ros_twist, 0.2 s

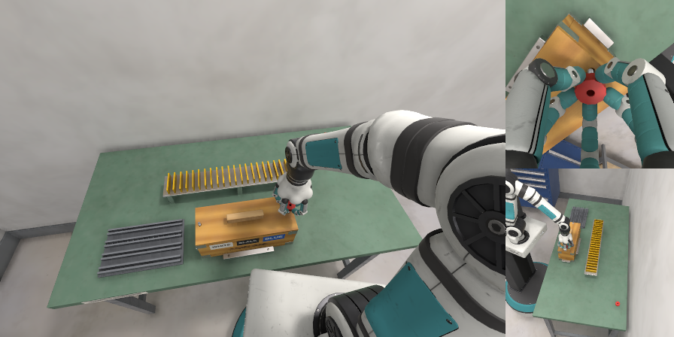R 384 118 181, 0 0 -100, -100 -7 0, 27, tips 0 -21 146, 22 -7 146, 13 18 146, -13 18 147, -20 -6 147. Base. Camera 16 196 826, 61 7 -79, 12 -99 0

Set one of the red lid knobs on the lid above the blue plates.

twist: {linear: {x: 0.000, y: 0.001, z: -0.044}, angular: {x: 0.00, y: 0.00, z: 0.00}}
gripper: {position: 0.012}
thumb: {thumb_x: 0.000, thumb_y: 0.000, thumb_z: 0.000}
index: {index_x: 0.000, index_y: 0.000, index_z: 0.000}
middle: {middle_x: 0.000, middle_y: 0.000, middle_z: 0.000}
ring: {ring_x: 0.000, ring_y: 0.000, ring_z: 0.000}
little: {little_x: 0.000, little_y: 0.000, little_z: 0.000}
cmd_vel: {linear: {x: 0.000, y: 0.000}, angular: {z: 0.00}}
